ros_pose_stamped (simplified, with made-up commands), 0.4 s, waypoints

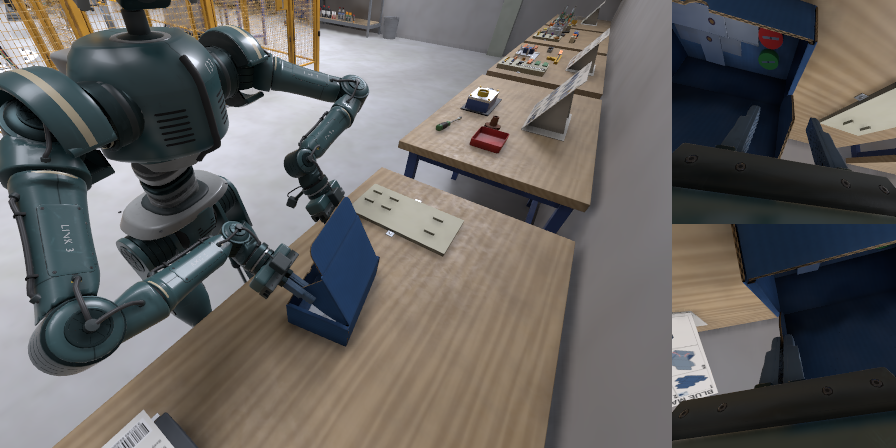R 439 -100 132, 89 3 -46, -4 100 0, 2. L 427 112 152, 61 4 -79, -6 100 0, 60. Base. Camera 632 -442 697, -29 69 -67, 90 43 5
right_pose: {position: {x: 0.4386, y: -0.1002, z: 0.1320}, orientation: {x: -0.018, y: 0.853, z: 0.009, w: 0.522}}
right_gripper: {position: 0.0021}
left_pose: {position: {x: 0.4271, y: 0.1122, z: 0.1520}, orientation: {x: -0.027, y: 0.946, z: 0.010, w: 0.323}}
left_gripper: {position: 0.0595}
base: {forward: 0.0000, left: 0.0000, turn_left: 0.000}

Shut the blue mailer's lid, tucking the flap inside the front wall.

right_pose: {position: {x: 0.4391, y: -0.1004, z: 0.1328}, orientation: {x: -0.018, y: 0.851, z: 0.009, w: 0.525}}
right_gripper: {position: 0.0000}
left_pose: {position: {x: 0.4191, y: 0.1151, z: 0.1640}, orientation: {x: 0.019, y: 0.951, z: 0.012, w: 0.309}}
base: {forward: 0.0005, left: 0.0001, turn_left: 0.001}
